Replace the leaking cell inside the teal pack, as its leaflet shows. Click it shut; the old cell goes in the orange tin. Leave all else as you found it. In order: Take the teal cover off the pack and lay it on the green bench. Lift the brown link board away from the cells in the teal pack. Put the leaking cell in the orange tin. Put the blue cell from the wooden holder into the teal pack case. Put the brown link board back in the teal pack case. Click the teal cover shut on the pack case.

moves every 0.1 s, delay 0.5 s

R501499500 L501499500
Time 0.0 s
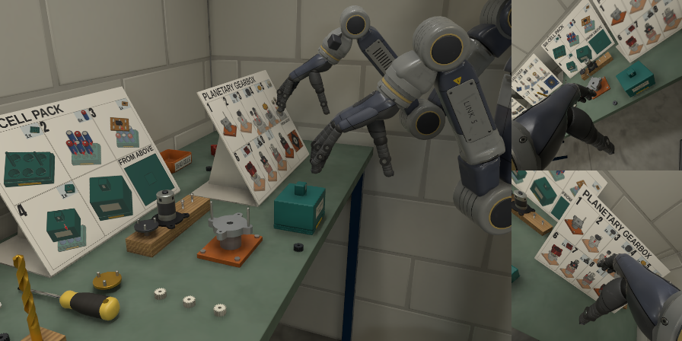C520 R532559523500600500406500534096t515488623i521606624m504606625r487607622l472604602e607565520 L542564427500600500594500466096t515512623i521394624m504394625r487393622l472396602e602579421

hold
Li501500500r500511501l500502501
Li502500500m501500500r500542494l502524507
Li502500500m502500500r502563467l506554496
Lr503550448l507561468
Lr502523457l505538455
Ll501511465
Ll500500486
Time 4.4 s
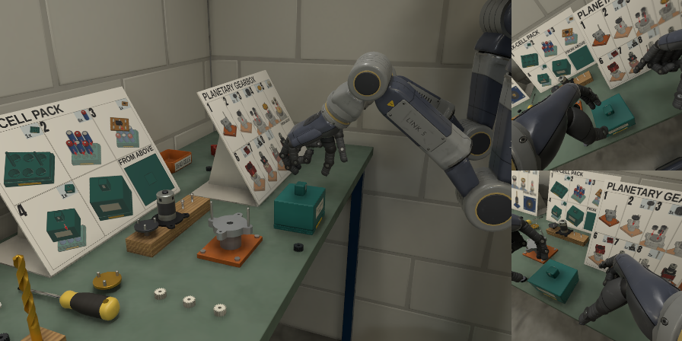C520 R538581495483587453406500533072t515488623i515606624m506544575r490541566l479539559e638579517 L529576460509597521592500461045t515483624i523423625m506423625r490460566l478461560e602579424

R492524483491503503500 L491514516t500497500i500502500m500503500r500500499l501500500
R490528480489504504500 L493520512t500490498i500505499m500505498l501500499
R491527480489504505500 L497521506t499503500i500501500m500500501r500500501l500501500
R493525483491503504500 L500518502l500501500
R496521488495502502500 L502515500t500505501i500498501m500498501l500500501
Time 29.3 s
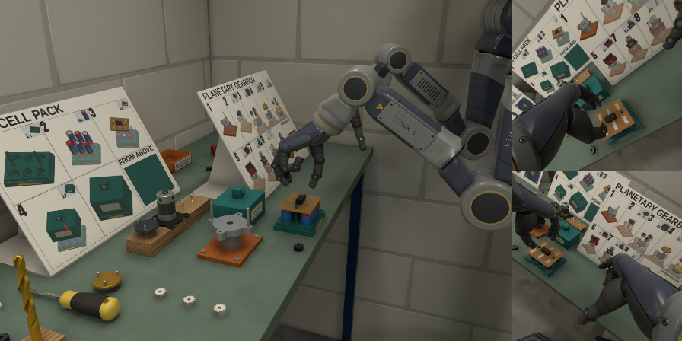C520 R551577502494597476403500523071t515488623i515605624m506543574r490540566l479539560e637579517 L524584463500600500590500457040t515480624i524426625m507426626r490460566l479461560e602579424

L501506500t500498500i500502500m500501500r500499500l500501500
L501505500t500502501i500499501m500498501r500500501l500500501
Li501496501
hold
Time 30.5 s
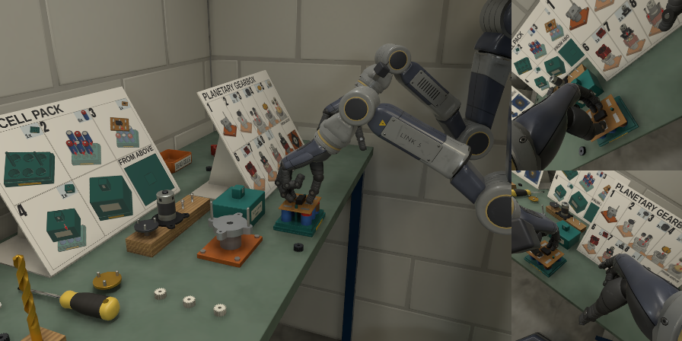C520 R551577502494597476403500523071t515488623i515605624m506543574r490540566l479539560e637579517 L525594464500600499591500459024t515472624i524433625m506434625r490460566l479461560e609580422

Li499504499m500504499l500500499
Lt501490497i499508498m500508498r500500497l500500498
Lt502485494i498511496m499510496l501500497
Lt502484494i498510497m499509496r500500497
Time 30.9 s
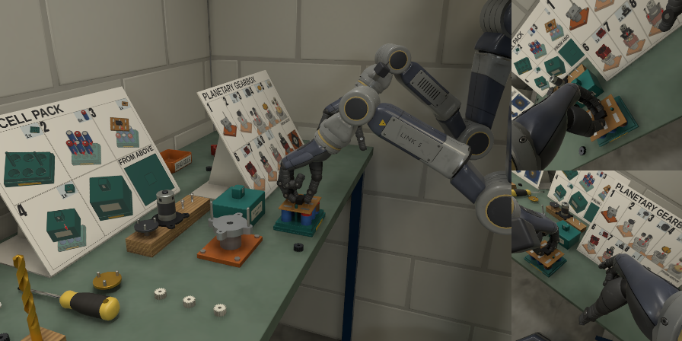C520 R551577502494597476403500523071t515488623i515605624m506543574r490540566l479539560e637579517 L525593464500600499591500459012t515467625i524439626m506439626r490460566l479461560e608580422

Lr500500497l501499497
Lr500500497
Lr500500497l500500498
Rt500504501i500496501 Lr500500497l500500498
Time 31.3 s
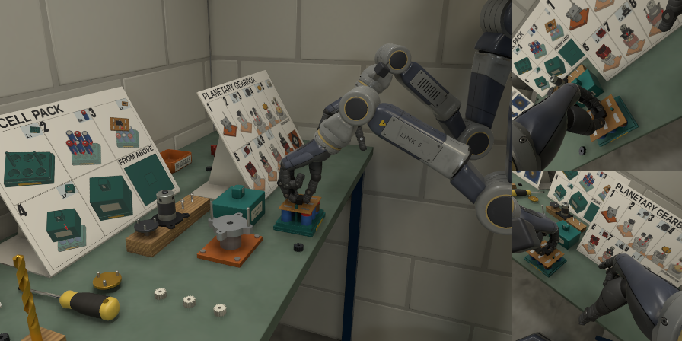C520 R551577502494597476403500523071t515488623i515605624m506543574r490540566l479539560e637579517 L525593464500600499591500459010t515465625i524440626m507440625r490460565l478461558e609580422

Rt500512501i500488501 L501498499
Rt500512501i500488501 L502494499m500507497r500499497l500499498
Rt500513500i500491499 L501491500
Rt500512500i500491499 L501490499
Rt500513500i500489500 L500488497r499499499l500499498
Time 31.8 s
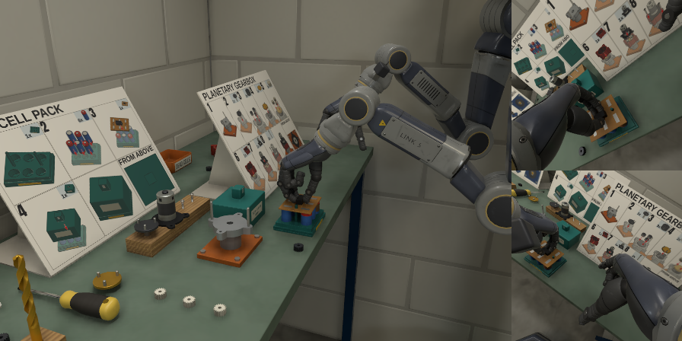C520 R551577502494597476403500523071t515488623i515605624m506543574r490540566l479539560e637579517 L525594464499600499591500459009t515465624i524441626m506441625r490460561l479460555e609580422

Rt500513500i500487500 L498486491
Rt500511500i500488500 L492490477
R500500499t500501500i500498500 L486496462r500498499
R498501493502497500500t500509499i500491499m500500498r500500499l500500498 L484499453
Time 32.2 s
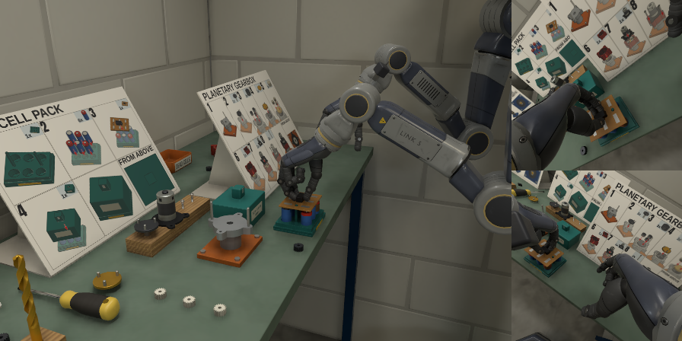C520 R551577502494597476403500523051t515501624i515591626m506543574r490540566l479539560e637579517 L525592464500600499591500459009t515465624i524441626m507441625r491459557l479459552e608580422

R495502487503494500500t500502500i500498500m500501500r500500501l501500500 L483500450
R492503481505492500500t500503500r500500501 L482500450
R490504476506490500500t500505499i500494499m500500501r500501500 L482499450500499500500
R489505473507488501500t501514497i501485497m500500498r500500497l500500498 L482499450
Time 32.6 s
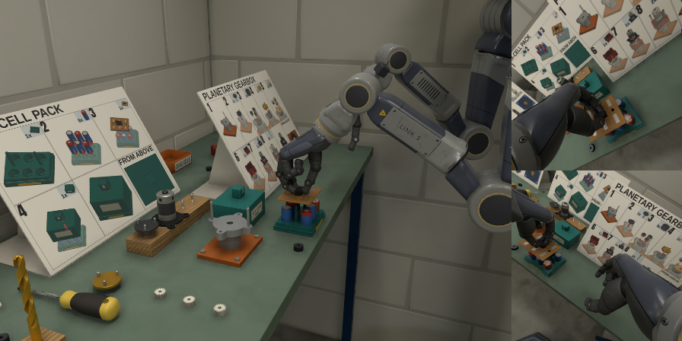C520 R551577502494597476403500523028t515517624i515576625m506543574r490540566l479539560e637579517 L523587459499600499591500459009t515465624i524441626m507441625r490458556l478458551e605579423

R489506472507487501500t500503500i500497500m500500501r500500499l499500500 L482499450
R489505471507487500500t499495501i499507501r500500501l500500501 L482499450
R488505472507488500500l500500501 L483502453
R490505475506489501500t500495501 L487516465
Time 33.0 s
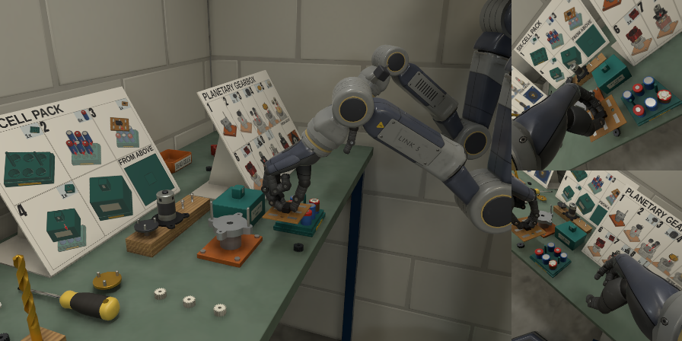C520 R548578496497598482401499513022t515521624i516572625m506544573r490540566l479539560e633578516 L513587435500600500591500459009t515465624i524441626m507441625r490457556l478458551e599578422

R492504479505490501500 L493529478
R495502485503493500500 L498530490
R497501490502495500500 L501523498
R499501496 L502512501
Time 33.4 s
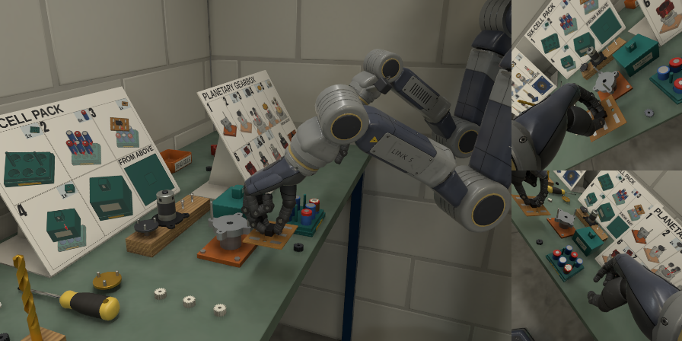C520 R543581485499600491400499496014t515526624i516567625m506544574r490540565l478539559e627576514 L506587415500600500591500460009t515465624i524441626m507441625r490457556l478458551e591576419

hold
hold
hold
hold
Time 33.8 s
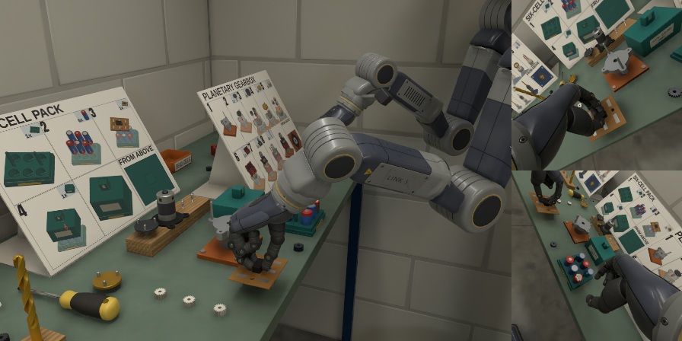C520 R538583476500600499402500481022t515521625i515572625m506544574r490540566l479539560e622574512 L501597404500600500591500460009t515465624i524441626m507441625r490457556l478458551e589575417

hold
hold
hold
hold
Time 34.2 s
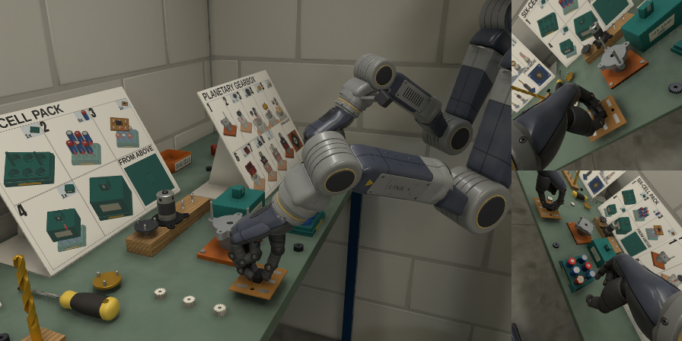C520 R537583475500600500402500479022t515521625i515572625m506544574r490540566l479539560e621573512 L501601404500600500592500460009t515465624i524441626m507441625r490457556l478458551e591576417

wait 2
R495503493
R489507486
R489515486
R493523490500500501500
R498525496
R501523500
R502518501
R502514501
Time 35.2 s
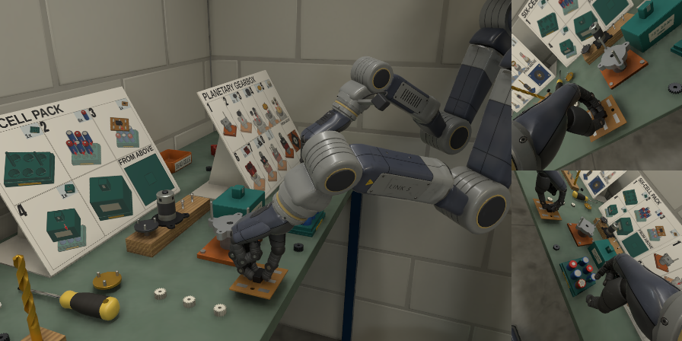C520 R535585472500600500402500479022t515521625i515572625m506544574r490540566l479539560e619572511 L501601404500600500592500460009t515465624i524441626m507441625r490457556l478458551e591576417

R501507500
hold
hold
R501499501
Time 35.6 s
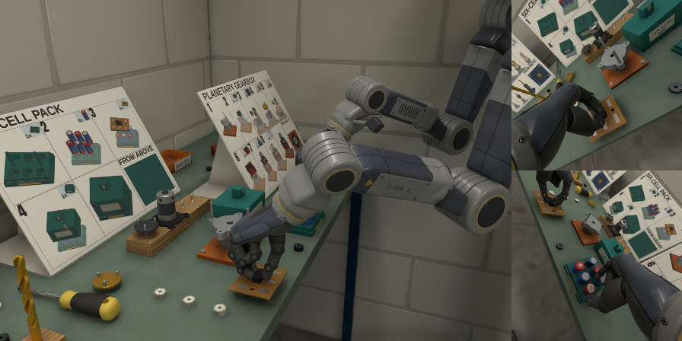C520 R532595469500600500402500479022t515521625i515572625m506544574r490540566l479539560e621573511 L501601404500600500592500460009t515465624i524441626m507441625r490457556l478458551e591576417

hold
hold
Rt500506500i500496500
hold
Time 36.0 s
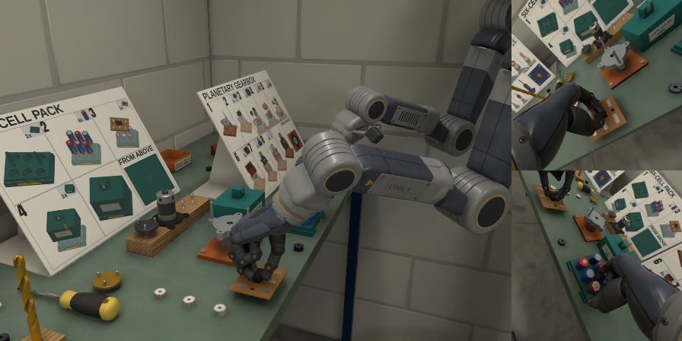C520 R533599469500600500402500479022t515521625i515572625m506544574r490540566l479539560e623574511 L501601404500600500592500460009t515465624i524441626m507441625r490457556l478458551e591576417

Rt500506500i500496500 Lt501484494m499506498
Rt500505500i500496500
Rt500505500i500496500
Rt500505500i500496500
Rt500505500i500496500
Rt500501500i500499500
Rt501506498i501494498m500500499r500500499l500500499
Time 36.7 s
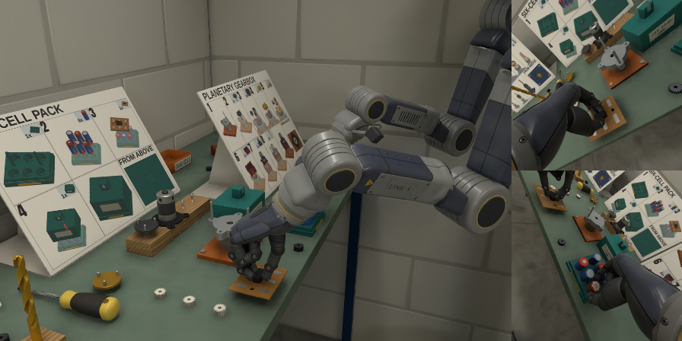C520 R533599469500600500402500479014t515527625i515569625m506544574r490540566l479539560e623574511 L501601404500600500592500460009t514465624i524441626m506440625r490457556l478458551e591576417

Rt501512496i502489497m500500497r500500497l501500497
Rt501515495i502487496
Rm500500497r500500497l501501497
Ri501486496m500500497r500500497l501500497
Rm500500497r500500497l500500498
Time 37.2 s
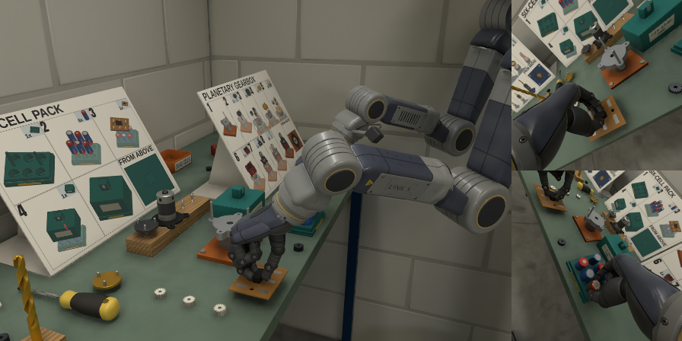C520 R533599469500600500402500479009t515531625i515566626m506544574r490540566l479539560e623574511 L501601404500600500592500460009t514465624i524441626m506440626r490457556l478458551e591576417

Rm500500497r500500497l500500498
hold
Rm500500497r500501497l500501498 Lt503485495
R501496501
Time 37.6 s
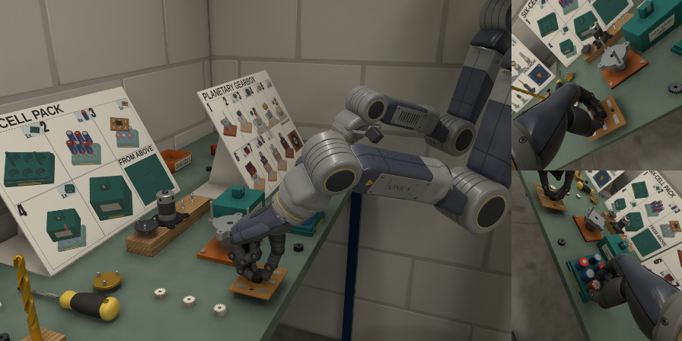C520 R533599469500600500402500479007t515533624i516565625m506544571r490540563l479539556e623574511 L501601404500600500592500460009t514465624i524441626m506440626r490457556l478458551e591576417

R501491501m500500497l500501498
R501486500m500500497r499501498
R501483500
R501477500
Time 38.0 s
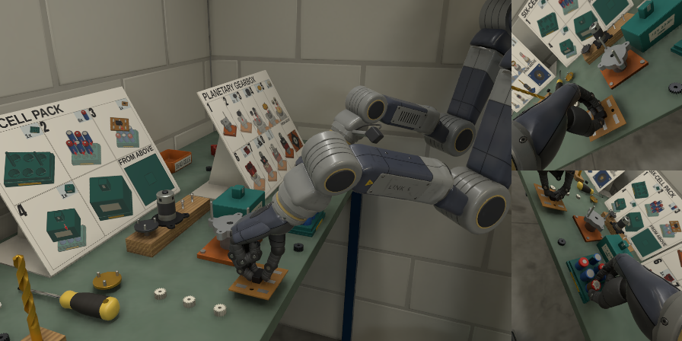C520 R533599469500600500402500479007t515532624i515564625m506544568r491540559l479540554e623574511 L501601404500600500592500460009t514465624i524441626m506440626r490457556l478458551e591576417

R501468501m500501499r500502499l500501499
R497460502
R490456505499500499500
R483455509498500499500
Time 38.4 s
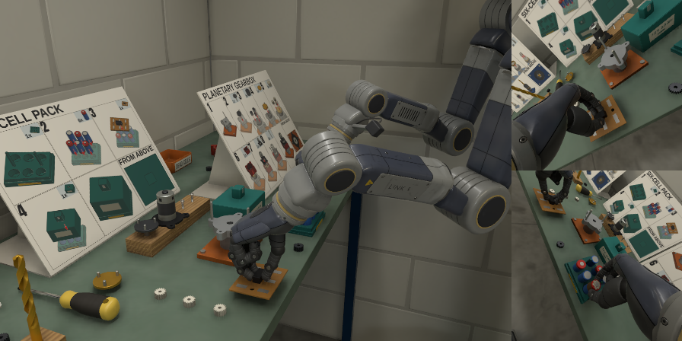C520 R532594469500600500402500479007t515532624i515564625m506544563r490542556l478541551e621573511 L501601404500600500592500460009t515465624i524441626m506440625r490457556l478458551e591576417

R477457511498500499500
R474458512497500499500
R473459512497500500500
R476462511497500500500
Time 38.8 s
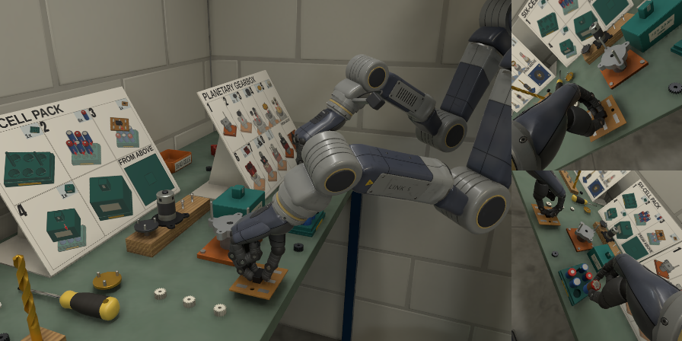C520 R531580469500600500402499479007t515532624i515564625m506545562r490543555l478542550e616570510 L501601404500600500592500460009t515465624i524441626m506440625r490457556l478458551e591576417

R480466510
R486476508499500500500
R494489503
R500497501
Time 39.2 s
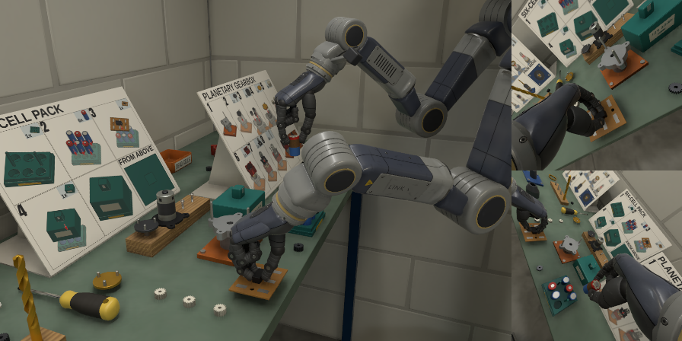C520 R520561474501600496402500479007t515532624i515564625m506545562r490543555l478542550e602560508 L501601404500600500592500460009t515465624i524441626m506440625r490457556l478458551e591576417

hold
hold
Re499499505
Re495497517
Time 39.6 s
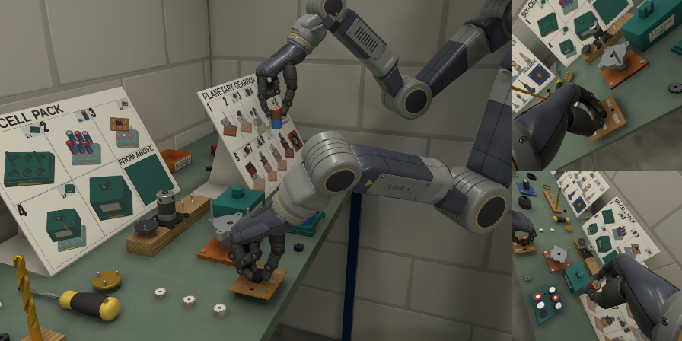C520 R512549477502600493402500479007t515532624i515564625m506545562r490543555l478542550e592549508 L501601404500600500592500460009t515465624i524441626m506440625r490457556l478458551e591576417

Re493495527
Re492492531
Re493489531
Re493487530 L501499500
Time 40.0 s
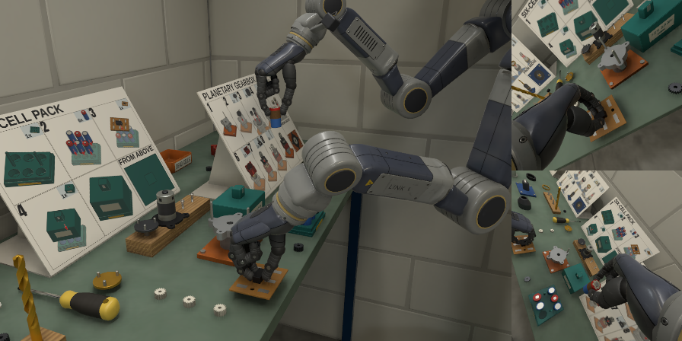C520 R512549477502600493402500479007t515532624i515564625m506545562r490543555l478542550e591549508 L501601404500600500592500460009t515465624i524441626m506440625r490457556l478458551e591576417

Re493484529
Re494482528
Re494479527
Re495478526
